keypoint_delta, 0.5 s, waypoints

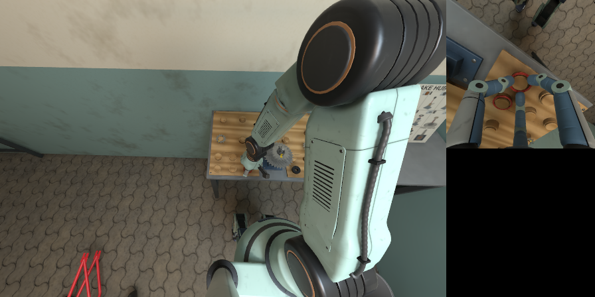R 122 692 252, 0 100 0, -100 0 -7, 28, tips 0 -21 146, 19 10 146, -20 11 146. Base. Camera 1507, 0 89 46, 100 0 0

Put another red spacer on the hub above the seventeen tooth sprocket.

R494396498486500498516500500t500502499i494497498m506497497 B500500500
